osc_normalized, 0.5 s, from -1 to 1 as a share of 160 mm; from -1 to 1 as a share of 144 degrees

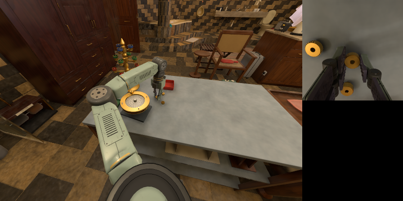R 798 -81 28, 0 0 -100, 64 77 0, 22. Base. Head -3 44. Camera 238 -4 525, 72 -4 -69, -5 -100 0

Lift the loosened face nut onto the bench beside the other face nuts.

[0.002, -0.001, -0.042, -0.001, 0.001, -0.004, 0.27, 0.000, 0.000, 0.000, 0.000, 0.000]
